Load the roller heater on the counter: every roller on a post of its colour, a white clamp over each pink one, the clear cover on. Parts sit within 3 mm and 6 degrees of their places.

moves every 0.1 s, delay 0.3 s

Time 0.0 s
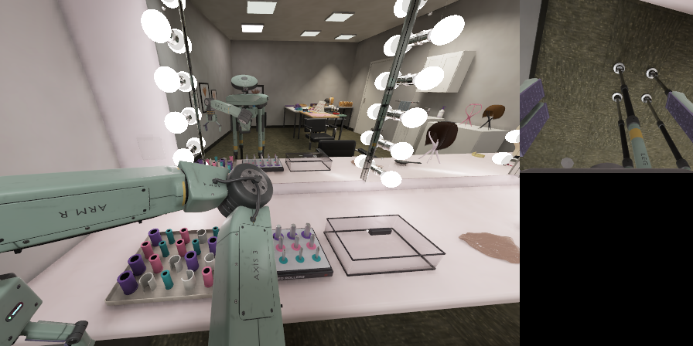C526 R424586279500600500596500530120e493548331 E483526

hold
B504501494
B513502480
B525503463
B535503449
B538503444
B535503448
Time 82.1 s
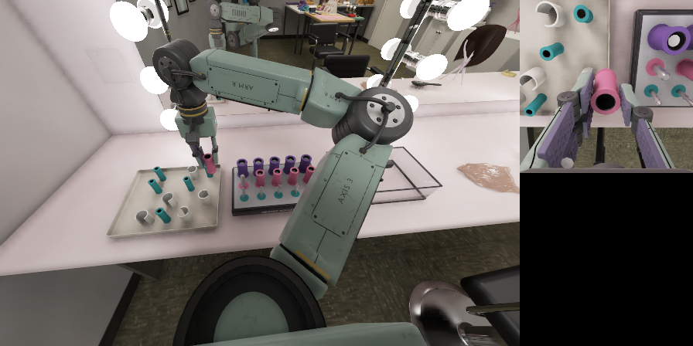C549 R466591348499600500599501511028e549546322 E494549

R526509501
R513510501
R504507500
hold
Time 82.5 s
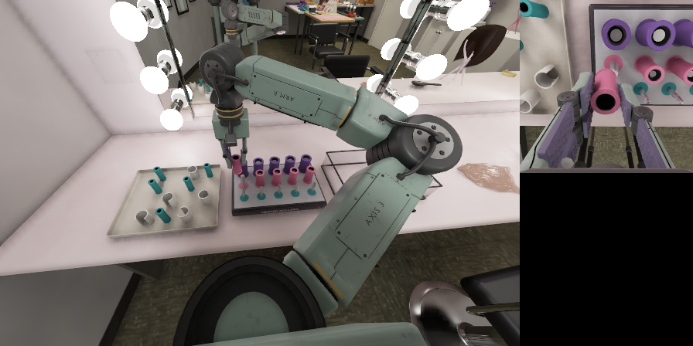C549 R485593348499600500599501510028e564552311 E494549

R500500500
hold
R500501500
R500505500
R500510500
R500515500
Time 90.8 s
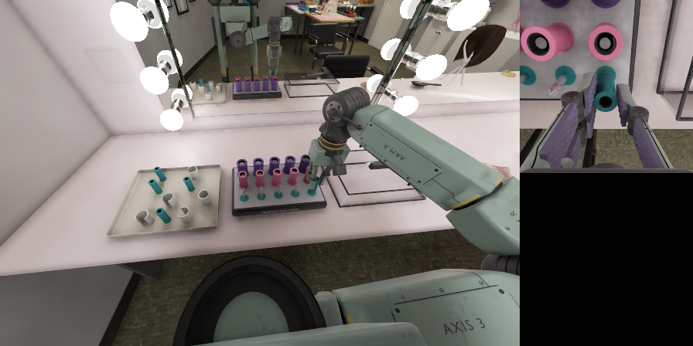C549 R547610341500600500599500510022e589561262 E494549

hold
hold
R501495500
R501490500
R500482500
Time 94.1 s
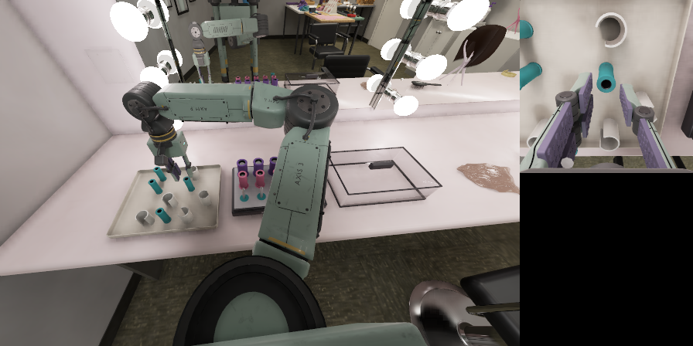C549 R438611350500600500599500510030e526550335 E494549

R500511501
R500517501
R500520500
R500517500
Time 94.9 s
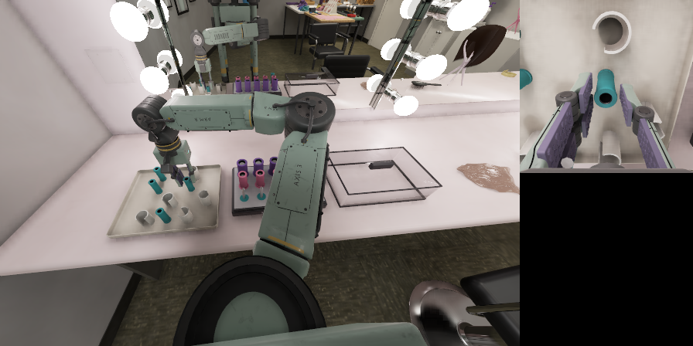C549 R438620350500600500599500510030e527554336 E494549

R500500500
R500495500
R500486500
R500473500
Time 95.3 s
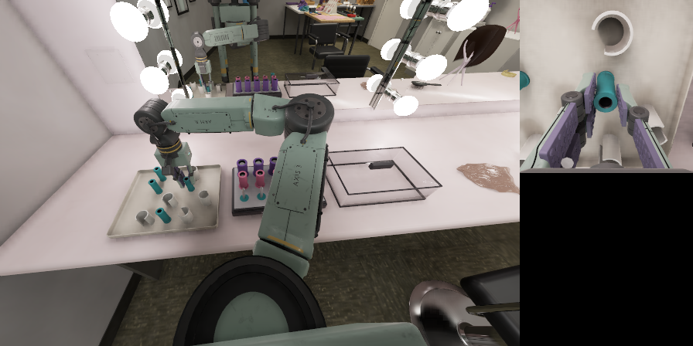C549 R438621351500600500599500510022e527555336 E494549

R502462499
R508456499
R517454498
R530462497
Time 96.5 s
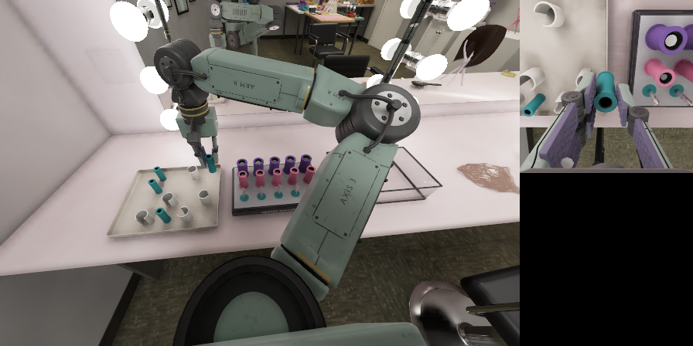C549 R467591347500600500599500510022e552545319 E494549

R553500494e532513464
R553501494e528504458
R553501494e525498453
R553500494e521499454
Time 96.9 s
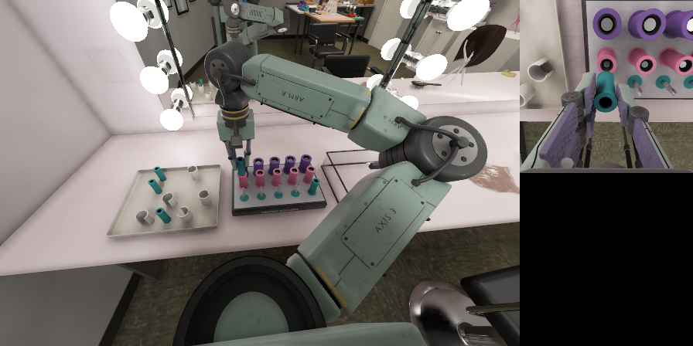C549 R490591345499600500599501510022e569550304 E494549

R551500494e516496455
R548503494e513499459
R541506495e510506469
R527509497
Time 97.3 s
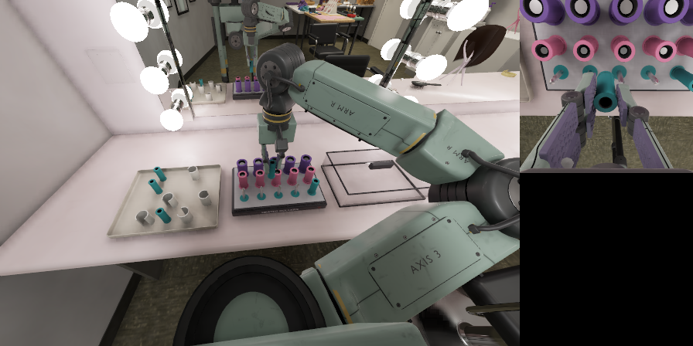C549 R513592342499600500599501510022e580552285 E494549

R513510499
R504507500
hold
hold
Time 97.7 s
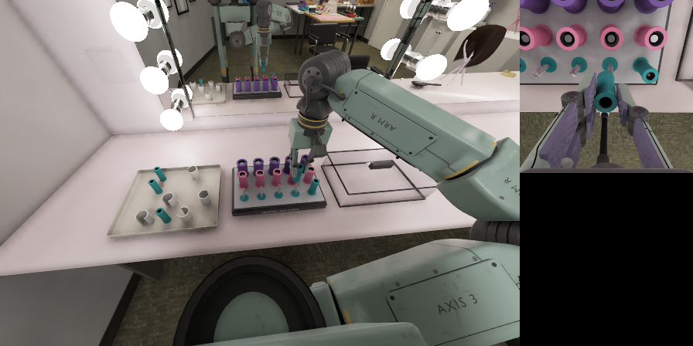C549 R531594340499600500599501510022e585554271 E494549

hold
R500504500
R500510500
R500516500
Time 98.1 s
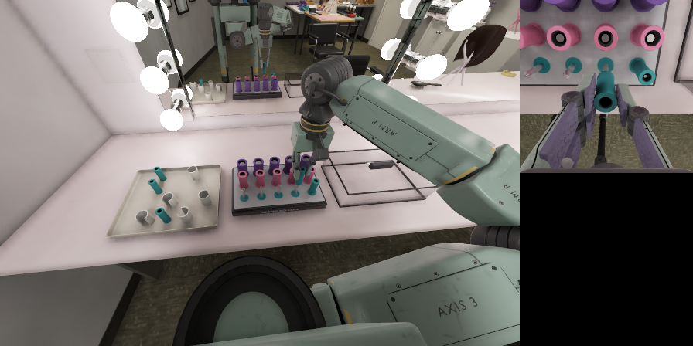C549 R532596340500600500599500510022e586555270 E494549

R500520500
R500524500
R500526501
R500522500
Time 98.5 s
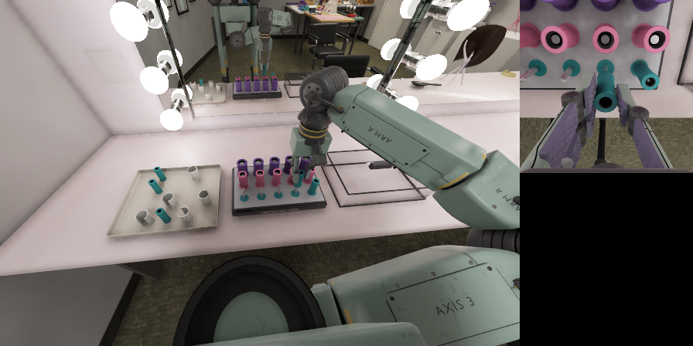C549 R532601340500600500599500510022e586557270 E494549

R500514500500500500510
R500506500500500500508
hold
hold
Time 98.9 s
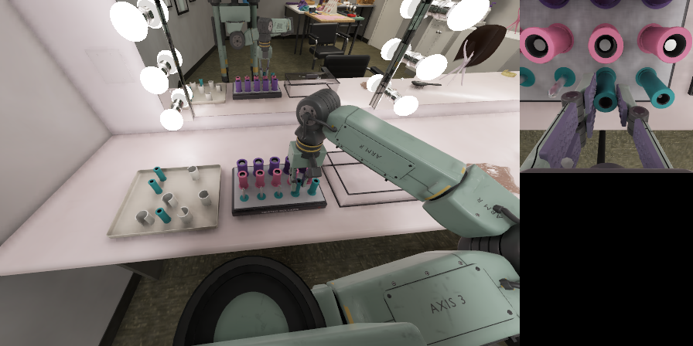C549 R532611340500600500599500510022e588562270 E494549

hold
hold
R500496500
R500491500
R500482500
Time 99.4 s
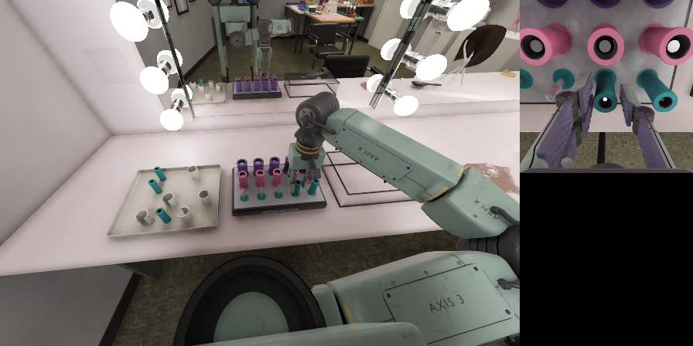C549 R532612340500600500599500510030e588563270 E494549

R497476499
R483477497
R468482494e492482515
R457491492e490482521
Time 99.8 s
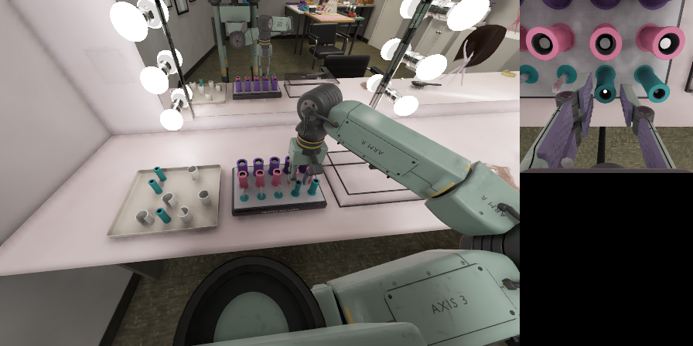C549 R532606340500600500599500510030e587561270 E494549

R453499491e489485525
R450503490e486486529
R449503490e483485531
R450503491e481486532
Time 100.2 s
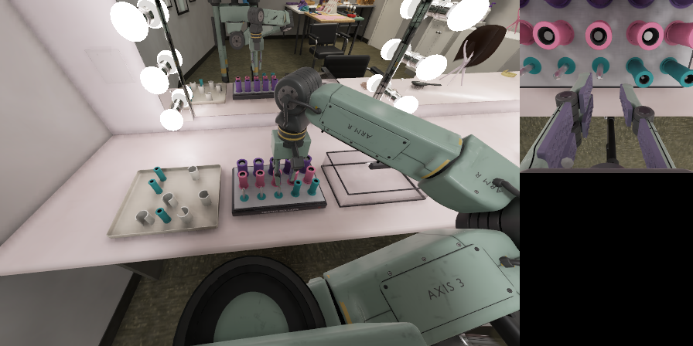C549 R517600337500600500599500510030e584554276 E494549

R451503490e478489535
R450503490e476501543
R449503490e472501544
R449503491e468503544
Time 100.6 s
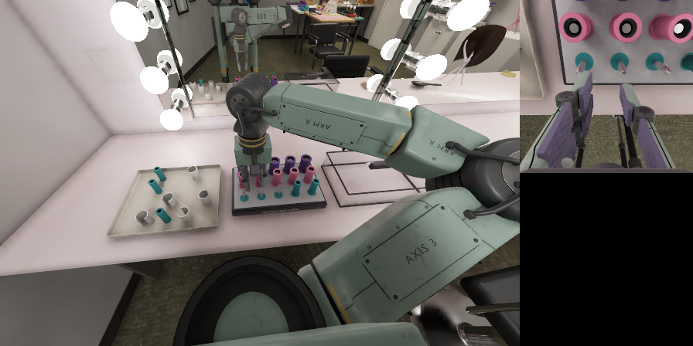C549 R495601333501600500599499510030e576547290 E494549

R451503491e464505543
R450504491e460503540
R450505491e456508540
R451505490e455506535
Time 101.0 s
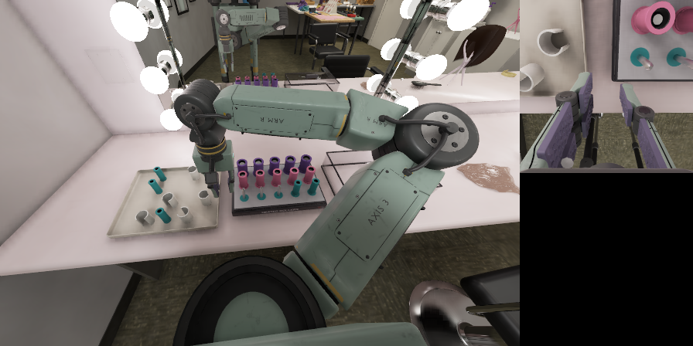C549 R473602328501600500599499510030e563546309 E494549

R450505490
R450504491
R450505491e449511525
R455508492e453517522
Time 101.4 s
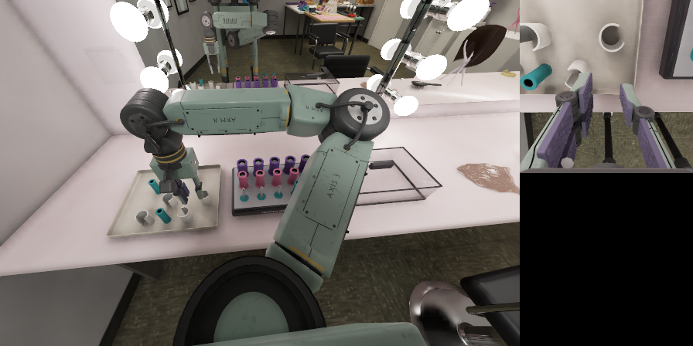C549 R451604324501600499599499510030e544548326 E494549

R463512493
R477511495
R490510498
R497507500
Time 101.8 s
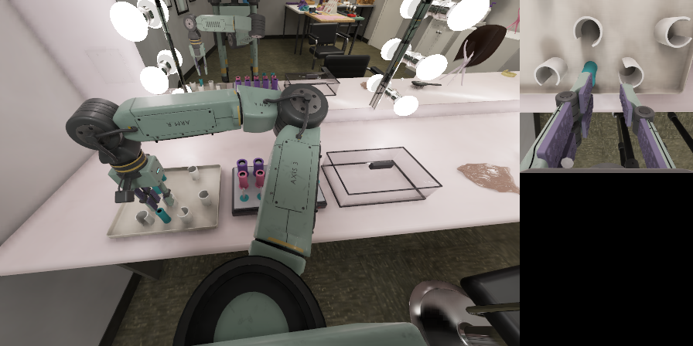C549 R431607320501600499599499510030e521550336 E494549

hold
hold
hold
R500505501
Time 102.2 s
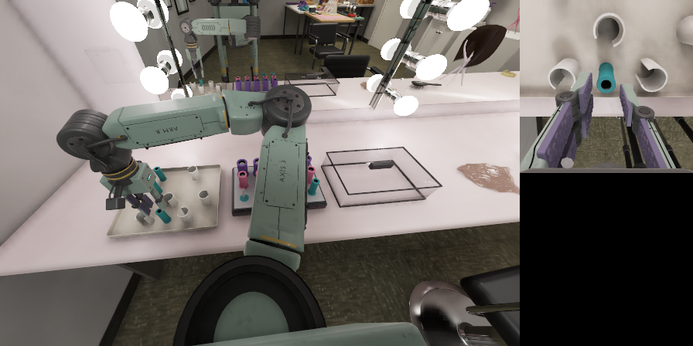C549 R426611319500600500599500510030e514552338 E494549

R500511501
R500517500
R500521500
R500518500
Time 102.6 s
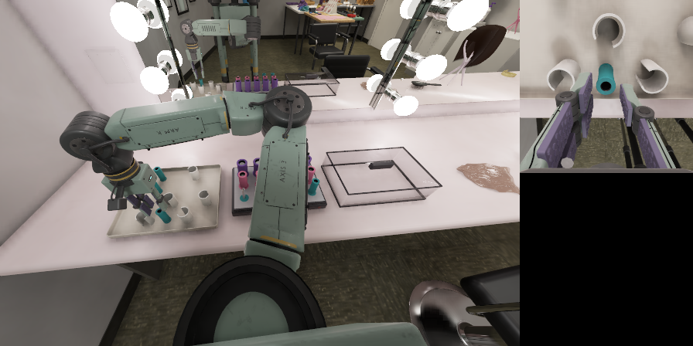C549 R426613319500600500599500510030e515552338 E494549

R500510500500500500488
R500505499
R500502500
hold
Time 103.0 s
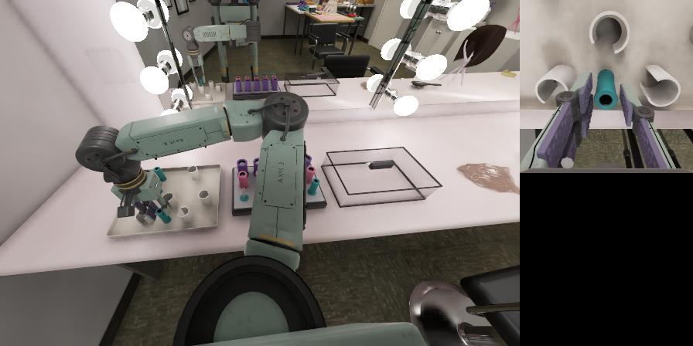C549 R426620319500600500599500510030e514556339 E494549

hold
R500494500
R500486500
R500474500
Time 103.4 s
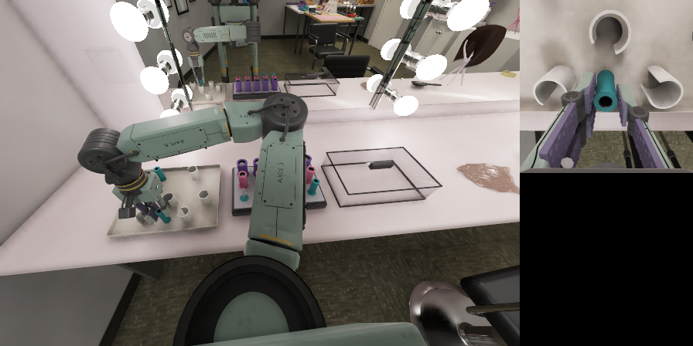C549 R426621319500600500599500510022e514556339 E494549

R502463500
R508456502
R516455503
R528462505500500500500
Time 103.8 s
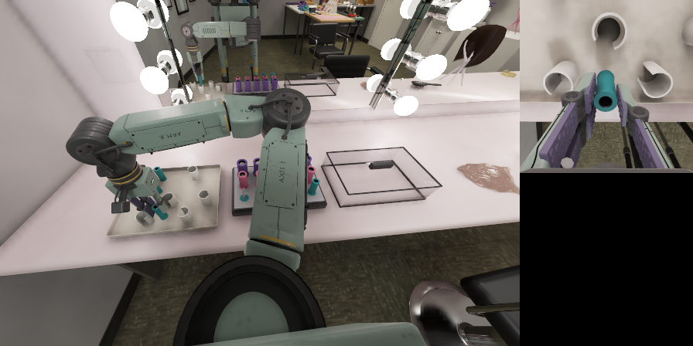C549 R426613319500600500599500510022e515553338 E494549

R539472508
R547484510
R551493511
R552498511
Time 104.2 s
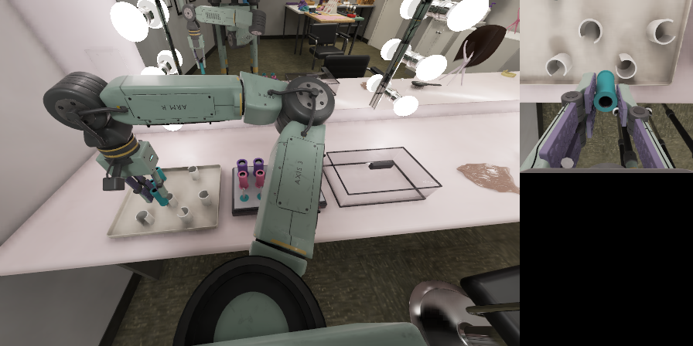C549 R436595321499600500599501510022e522547334 E494549

R552500511e548511476
R553501511e549501466
R553501510e545501463
R551500510e541501461
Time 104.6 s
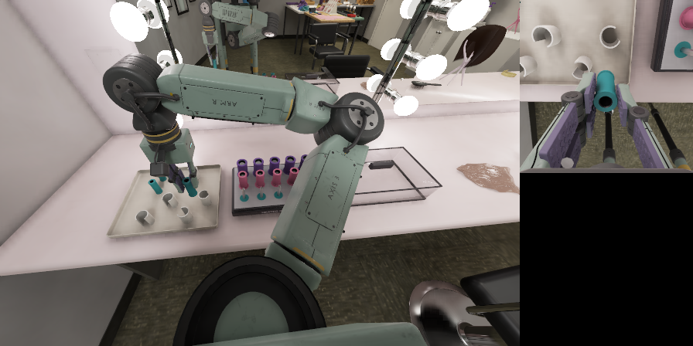C549 R457591326499600500599501510022e543551327 E494549

R552500511e538500458
R551500511e533497456
R552500511e530499455
R550500510e524496456
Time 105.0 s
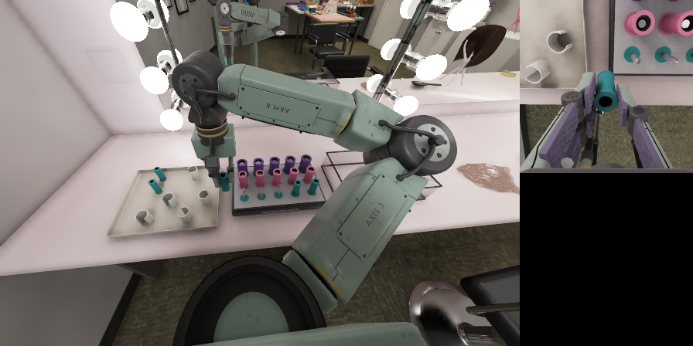C549 R480592330499600500599501510022e564552312 E494549

R551501510e520496457
R547503510e516504466
R539506509e511502472
R525509505e506498480
